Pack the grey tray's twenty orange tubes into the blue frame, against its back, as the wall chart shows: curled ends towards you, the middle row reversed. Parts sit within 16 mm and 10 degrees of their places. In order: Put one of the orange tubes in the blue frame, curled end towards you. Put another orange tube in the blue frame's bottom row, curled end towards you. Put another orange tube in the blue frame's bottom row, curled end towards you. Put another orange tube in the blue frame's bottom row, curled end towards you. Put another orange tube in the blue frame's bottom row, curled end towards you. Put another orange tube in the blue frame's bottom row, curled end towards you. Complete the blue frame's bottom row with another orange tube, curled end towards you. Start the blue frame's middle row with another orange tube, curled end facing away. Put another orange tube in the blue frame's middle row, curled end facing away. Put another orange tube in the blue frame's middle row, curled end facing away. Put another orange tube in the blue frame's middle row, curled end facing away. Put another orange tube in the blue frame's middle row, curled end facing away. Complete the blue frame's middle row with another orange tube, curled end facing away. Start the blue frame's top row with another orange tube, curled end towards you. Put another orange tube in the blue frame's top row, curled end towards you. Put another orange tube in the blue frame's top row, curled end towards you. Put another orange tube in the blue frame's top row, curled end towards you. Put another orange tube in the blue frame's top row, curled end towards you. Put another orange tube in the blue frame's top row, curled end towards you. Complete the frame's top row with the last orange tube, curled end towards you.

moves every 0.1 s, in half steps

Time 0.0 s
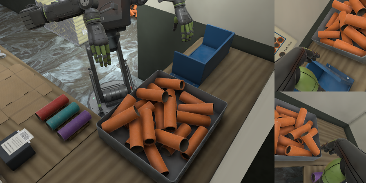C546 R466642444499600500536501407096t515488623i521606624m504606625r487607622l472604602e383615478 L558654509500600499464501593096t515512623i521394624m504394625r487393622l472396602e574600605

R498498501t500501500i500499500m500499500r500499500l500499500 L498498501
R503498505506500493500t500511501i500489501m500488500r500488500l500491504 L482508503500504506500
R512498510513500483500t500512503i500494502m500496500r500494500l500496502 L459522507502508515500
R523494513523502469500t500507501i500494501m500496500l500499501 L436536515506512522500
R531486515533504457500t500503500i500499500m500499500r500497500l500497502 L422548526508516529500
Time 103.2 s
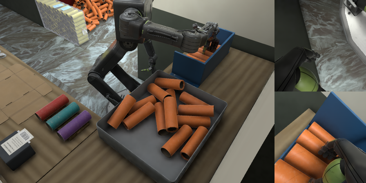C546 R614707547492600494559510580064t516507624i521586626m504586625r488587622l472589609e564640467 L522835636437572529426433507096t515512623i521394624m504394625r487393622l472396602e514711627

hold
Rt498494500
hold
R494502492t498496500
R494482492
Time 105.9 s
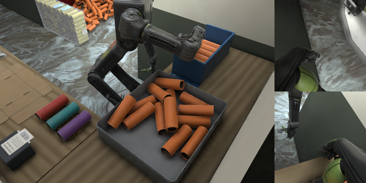C546 R584715561500600500489500599066t514505624i521586626m504586625r488587622l472589609e562652468 L522835636437572529426433507096t515512623i521394624m504394625r487393622l472396602e514711627

R525438565t501501500e529470560
R547460586t502503501e533480590
R557498593e524510606
R547534576e506548595
R529556545
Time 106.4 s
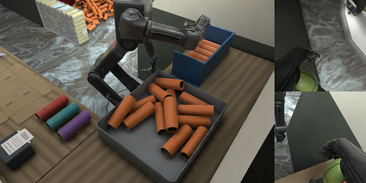C546 R595710582499600499489501599064t515507625i521586626m504586625r488587622l472589609e568653491 L522836636437572529426433507096t515512623i521394624m504394625r487393622l472396602e514711627

R521554514502500499500
R519536491
R520516481
R522504479
R516500486
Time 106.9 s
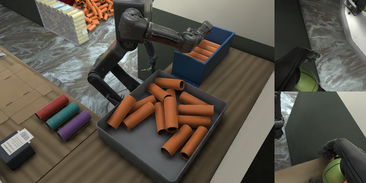C546 R601719582500600500489500599062t517509625i521586626m504586625r488587622l472589609e567659495 L522835636437572529426433507096t515512623i521394624m504394625r487393622l472396602e514711626

R508500492
R504500493t495496499
Rt494495499
Rt493494499
Rt492493499
R498486499t491493499
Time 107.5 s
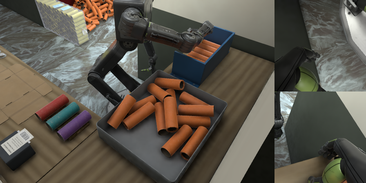C546 R602719581500600500489499599061t518510624i521586626m504586625r488587622l472589609e567659495 L522835636437572529426433507096t515512623i521394624m504394625r487393622l472396602e514711626

R491464504t491492499
R482440491500504500500t494485499i500509500m500508500r499508500l500507498
R472420467500510500500t502493500e507450440
R470408444502518501500t504497501e500436413
R468402429504522501500
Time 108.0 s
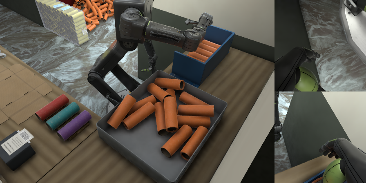C546 R596700573500600501499499600081t514498624i521594626m504594625r487595622l472595607e568648483 L522835636437572529426433507096t515512623i521394624m504394625r487393622l472396602e514711626

R468404420504522501500
R467410416501524502500t501501500
R465420411501526502500
R461432402503528503500e443456399
R460446391504532501500
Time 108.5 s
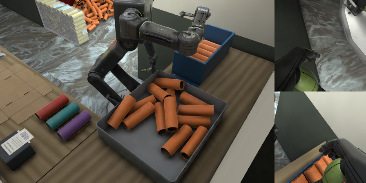C546 R588678549500600504524496597080t515500624i521595626m504594625r487595622l472595607e558635456 L522835636437572529426433507096t515512623i521394624m504394625r487393622l472396602e514711626

R458462384504534501500
R456478382503534503500
R457490380504534501500
R456498382504534501500e373500419
R455500379504536501500e360500429
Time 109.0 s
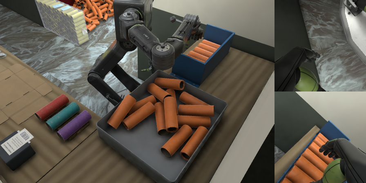C546 R576674517502600508554492584080t515500624i521595626m504594625r487595622l472595607e528633429 L522835636437572529426433507096t515512623i521394624m504394625r487393622l472396602e514711626

R456500382504534501500e353502446
R456500382502534501500
R456500382502536501500
R456500384502536499500
R458502384502534499500
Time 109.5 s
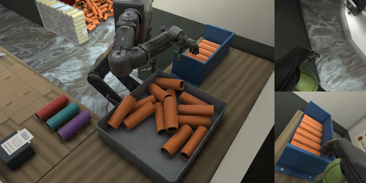C546 R564674484507599511579488561080t515500624i521595626m504594625r487595622l472595607e486634420 L522835636437572529426433507096t515512623i521394624m504394625r487393622l472396602e514711626

R458506382502534501500
R458510384502534499500
R460512385502534499500e391502540
R460514385502534499500e407506542
R459518387502534499500e424506543
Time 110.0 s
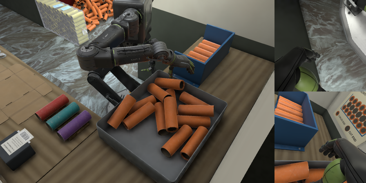C546 R553678452512599511594485532080t515500624i521595626m504594625r487595622l472595607e453634430 L522835636437572529426433507096t515512623i521394624m504394625r487393622l472396602e514711627

R460522385502536499500e437502540
R461522387502534499500e450506538
R462522392501532498500
R465520401501530498500
R472516422501526498500
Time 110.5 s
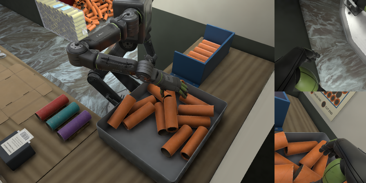C546 R542684423518598509598482501080t515500624i521595626m504594625r487595622l472595607e440635439 L522835636437572529426433507096t515512623i521394624m504394625r487393622l472396602e514711627

R480512445499518498500
R490506470498510499500
R499500489
hold
hold
hold
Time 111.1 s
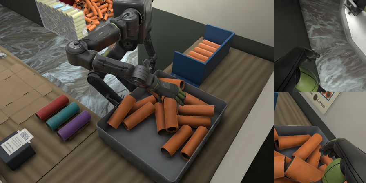C546 R540685417519598507598481495080t515500624i521595626m504594625r487595622l472595607e438635440 L522835636437572529426433507096t515512623i521394624m504394625r487393622l472396602e514711627

hold
hold
R505500504
R507500506
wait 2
R504520485500498506500
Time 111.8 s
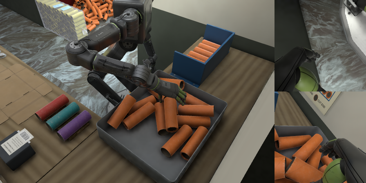C546 R541685417519598507598481495080t515500624i521595626m504594625r487595622l472595607e438635440 L522835636437572529426433507096t515512623i521394624m504394625r487393622l472396602e514711627

R506546471501496511500t500505500i500496500m500495500r500496500l500496501
R509566476502498509500
R508574488501498504500t500510500i500491500m500490500r500490500l500493502
R506564500t500512500i500489500m500488500r500489500l500489500
R505544504t500512500i500489500m500488500r500489500
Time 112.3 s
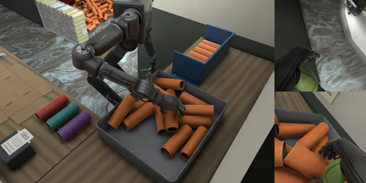C546 R542702412513599509599487498061t515509624i521585626m504584625r487585622l473584611e445636434 L522835636437572529426433507096t515512623i521394624m504394625r487393622l472396602e514711627

R503522503t500498500i500491500m500495500r500495500
R504508501t500495500m500500499r500495500
Rt500505500i500499500m500499500r500494500l499498500
Rt501518498i500495499m500496499r500497500l499500500
Rt502528496i499490498m500493499r501496499
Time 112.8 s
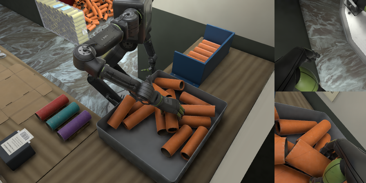C546 R542705413513599508599487498050t515513624i521577626m504578625r487578622l472578609e446637434 L522835636437572529426433507096t515512623i521394624m504394625r487393622l472396602e514711627

Rt502526495i499488498m500493499r501495499l500498500
R501494502i500486497m500491498l500495500
R501472502t500522496i500486498m500491499
R503446505t499520496i500487498l500498500e487498509
R507418512499498502500t498519497i500489499m501494499e487496509
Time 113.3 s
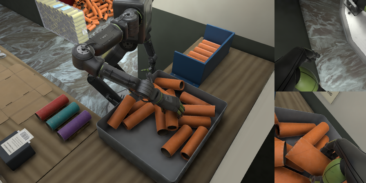C546 R542700413513599508599487498046t517515624i521577625m504577625r487577622l472575609e445636435 L522835636437572529426433507096t515512623i521394624m504394625r487393622l472396602e514711627

R510398524499494504500t497516497i500492499l501499500
R516388540499490504500t497514498i500493499m500496499r500497499
R524390555499486504500t497513498i500494499
R536416579498480506500t497512498m500497499r500498500
R545446600497474510500i500495499l500499500e544498471
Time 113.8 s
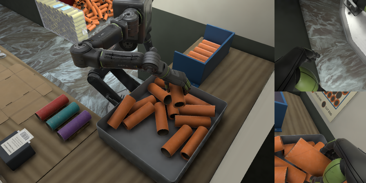C546 R547673426509599508599491509048t515514624i521576625m504576625r487577621l473576609e446633434 L522835636437572529426433507096t515512623i521394624m504394625r487393622l472396602e514711626

R549474614497470510500t498512499e558500464
R552490618497470510500t499514498i500494499e571498462
R551498620495470509500t499516498m500496499r500497499l500499500e586500462
R553498623493468509500t499517498i500493499
R553498623493468509500m500495499
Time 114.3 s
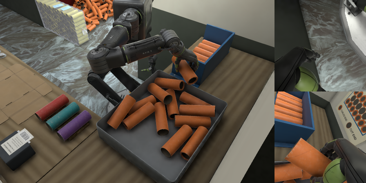C546 R559669457498600503593501537048t515514624i521576625m504577625r487577622l472576609e468633423 L522835636437572529426433507096t515512623i521394624m504394625r487393622l472396602e514711626

R551498622494470507500
R550500624494470507500
R551498622494470507500
R551498622492470506500t499515498i500494499m500496499e659492520
R549498622492470506500e654486537
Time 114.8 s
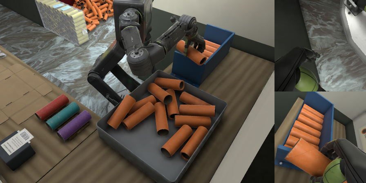C546 R573669490491599495578510562047t515514624i521576625m504577625r487577621l472576609e509633422 L522835636437572529426433507096t515512623i521394624m504394625r487393622l472396602e514711626

R548502624492468506500e649488552
R544512616493470504500e634496565
R531544583494480500500e587514552
R516576546498490499500e541534530
R504574516500496500500e514536510
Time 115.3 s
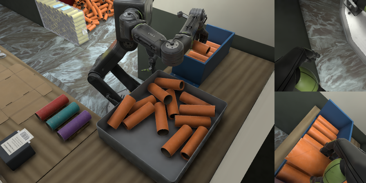C546 R582679515489598486562518576048t515514624i521576625m504577625r487577621l472576609e539634436 L522835636437572529426433507096t515512623i521394624m504394625r487393622l472396602e514711627

R500552500e498526499
R499528498
hold
hold
hold
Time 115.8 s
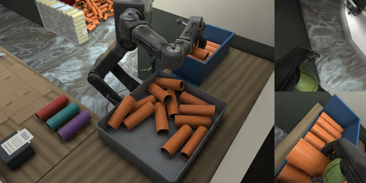C546 R582686516489598486562518577048t515514624i521576625m504577625r487577621l472576609e539638436 L522835636437572529426433507096t515512623i521394624m504394625r487393622l472396602e515711626

hold
hold
R497498497
R495498496
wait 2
R500498500
R500500500t499512499i500495500r501498500
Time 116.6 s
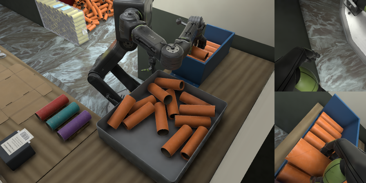C546 R582686515489598486562517576048t515514624i521576625m504577625r487577621l472576609e538638435 L522835636437572529426433507096t515512623i521394624m504394625r487393622l472396602e515711626

R496514491500498500500t500505500i500498500m500499500r500499500l500499500
R495532480499496498500t500499500i500501500m500501500r500501500l500501500
R496548476t500499500r500501500l500502500
R498558477499498498500i500501500m500501500r500501500
R503558482
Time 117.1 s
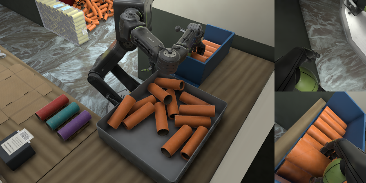C546 R582696511491599485561517578051t515511624i521578625m504578625r487579622l472578609e534643433 L522835636437572529426433507096t515512623i521394624m504394625r487393622l472396602e515711626

R508550488
R508536494
R505524497t500496500i500505500m500505500r500506500l500506500
R502512501t500493500i500508500m500508500r500508500l501509500
R499506498t500494500i500509500
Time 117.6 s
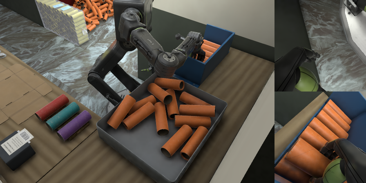C546 R583705509492599486561516578058t515508624i521579625m504582625r487584622l472583609e533647433 L522835636437572529426433507096t515512623i521394624m504394625r487393622l472396602e515711626

R499506498t500498500i500509500l501503500
Rt500501500i500507500l500500501
Rl500500501
Rl499502500
Ri499502500
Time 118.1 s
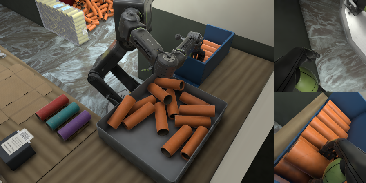C546 R583705509492599486561516578066t515507624i521588625m504588625r487587622l473587610e532647433 L522835636437572529426433507096t515512623i521394624m504394625r487393622l472396602e515711626

hold
R499498498m501497501
R497478497
R498448499t500492500i500508500m501506501r501508500l500507497
R500420500i500506500m500508500e507456498
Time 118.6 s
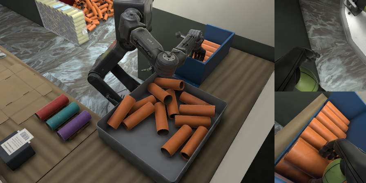C546 R583699509492599486561517578068t515506624i520591625m505587626r487588622l472590609e533645432 L522835636437572529426433507096t515512623i521394624m504394625r487393622l472396602e515711626

R496402499i501504500l500505498
R493388496499502502500t500498500r500502500l500502500
R482390482499512504500i500499500
R462414452498528508500
R443444424497542510500
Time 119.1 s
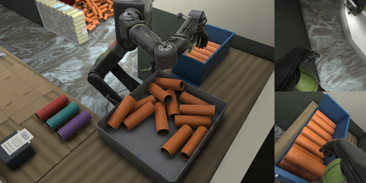C546 R579673504488598485568519571080t515499624i521594625m504594626r488595622l473594607e529632429 L522835636437572529426433507096t515512623i521394624m504394625r487393622l472396602e515711626

R430474408497550512500
R428494403496554513500
R428500401498556514500
R426502400501556513500
R426502400501554513500
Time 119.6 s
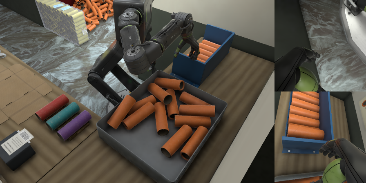C546 R559670477472596495591529530080t515499624i521594625m504594626r488595622l473594607e498631420 L522835636437572529426433507096t515512623i521394624m504394625r487393622l472396602e515711626

R424502400500554515500
R426502400503554513500
R427506398504556514500e379512522
R426514400505554512500e389514531
R428526403506552510500e397516540 Le501500498
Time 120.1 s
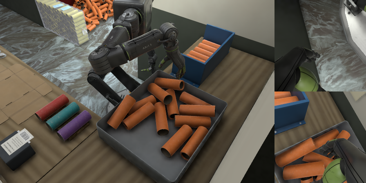C546 R538671450463592516590539482080t515499624i521594625m504594626r488595622l473594607e463634425 L522835636437572529426433507096t515512623i521394624m504394625r487393622l472396602e513711627

R431538406507550510500
R432548408507550510500
R435558413506546508500
R440564419507544506500e448504537
R444562426507540504500e463506529
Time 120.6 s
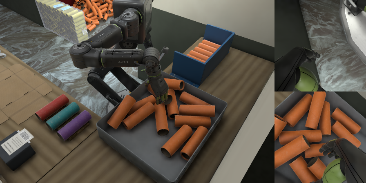C546 R520685427469587539571548448080t515499624i521594625m504594626r488595622l473594607e443635436 L522835636437572529426433507096t515512623i521394624m504394625r487393622l472396602e514711626

R453554437505534504500e476502520
R467538455503524503500e487500511
R480522474501514502500
R493508490
hold
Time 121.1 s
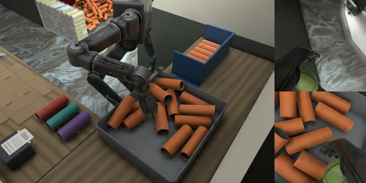C546 R511695416476584548558552437080t515499624i521594625m504594626r488595622l473594607e439636439 L522835636437572529426433507096t515512623i521394624m504394625r487393622l472396602e514711627

hold
hold
hold
R506498502
hold
hold
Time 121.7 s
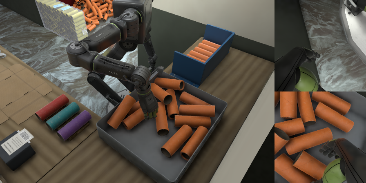C546 R512695416476585547558552437080t515499624i521594625m504594626r488595622l473594607e440636439 L522835636437572529426433507096t515512623i521394624m504394625r487393622l472396602e514711627

R503498503
hold
hold
R500518500503500503500
R498544501509500505500t500502500i500497500m500498500r500498500l500498501
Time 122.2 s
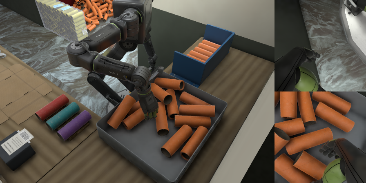C546 R512696416475584548558553438080t515499624i521594625m504594626r488595622l473594607e440636438 L522835636437572529426433507096t515512623i521394624m504394625r487393622l472396602e514711627

R496562507509500505500t500504501m500499500r500495500
R493566517t500501500r500499500
R492558521t500511500i500488500m500488500r500489500l500488501e499506504
R492544521t500509499i500487500r500488500e495508505
R496526513t500510499i500488500m500488499l500490500
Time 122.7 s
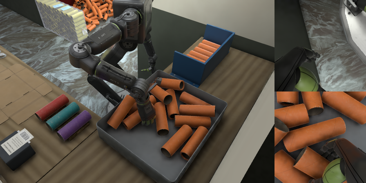C546 R510712420473581552557557440059t515509625i521582625m504584626r488584622l473582609e441636438 L522835636437572529426433507096t515512623i521394624m504394625r487393622l472396602e514711626

R498510506t500509500
Rt500499500i500497500m500495500r500496500
Rt500506500i500497500m500499500r500494500l500496500
Rt501516498i500492499m500497499
Rt502527495i500488498m500495498r500497499
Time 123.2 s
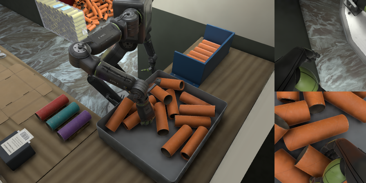C546 R509714421473581552557557440049t515513624i521576625m504577625r488577622l473577609e441636438 L522835636437572529426433507096t515512623i521394624m504394625r487393622l472396602e514711626

Rm500495499r500496499
Rt501525495i500486498m500493499
Rt500522496i500487498r500496499
R499500502499500502500t500519497i500488498m500494499
Rt500516498i500490499m500495500r500497500
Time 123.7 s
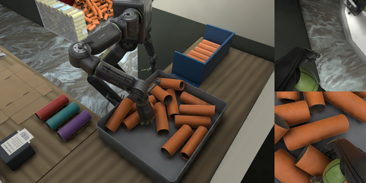C546 R509714421473581552557557440046t516515624i521576625m504576625r487577621l473577609e441636438 L522835636437572529426433507096t515512623i521394624m504394625r487393622l472396602e514711626

Rt500514498i500492499m500496500r500498500
R502498501500500500500t499511499i500493499m500497500
Rt499510499i500494499l500499500
R502492501t499508499i500495499m500498499
R502470501
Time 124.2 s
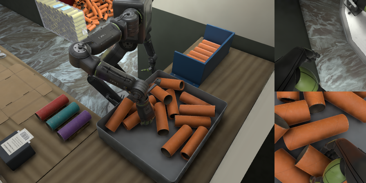C546 R509713420473581552557557441047t515514624i521576625m504576625r487577622l473577609e441636438 L522835636437572529426433507096t515512623i521394624m504394625r487393622l472396602e514711626

R509446505500496500500t500509499
R526428526498488501500t501512499i500495500m500497500e500498500
R540418551496478501500t502516498i500493499e508500492
R550414566496470501500e519500485
R556414576498466501500t500514498e533500472
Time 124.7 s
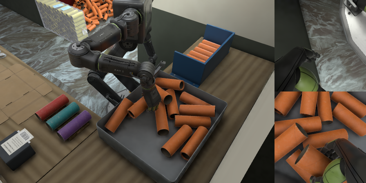C546 R516694429466583545565555448047t516514624i521576625m504577625r487577622l473577609e442635437 L522835636437572529426433507096t515512623i521394624m504394625r487393622l472396602e514711626

R559416579498466499500t499512499e547500465
R560418583496464499500t499511499i499493499e563500460
R561426586496462499500i499494499e581498454
R564436591498460499500t500511499
R568448598496458499500
